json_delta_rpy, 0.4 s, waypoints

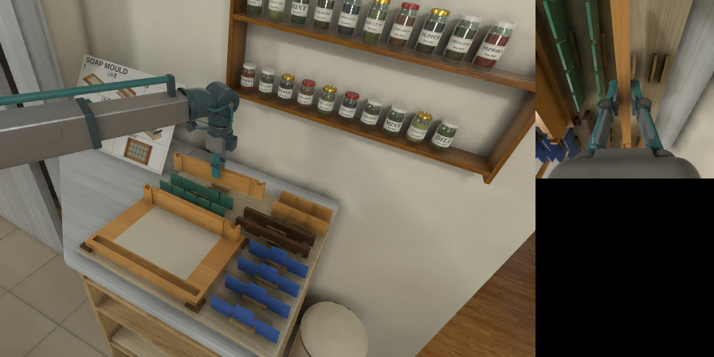R 780 -376 97, 0 0 -100, 100 7 0, 13. Camera 142 -755 639, 76 26 -60, 42 -90 13

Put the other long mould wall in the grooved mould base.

{"arm": {"position": {"x": -59.0, "y": -1.7, "z": 50.4}, "rotation": {"roll": 0.0, "pitch": -0.1, "yaw": 31.5}, "grip": 0.00}}
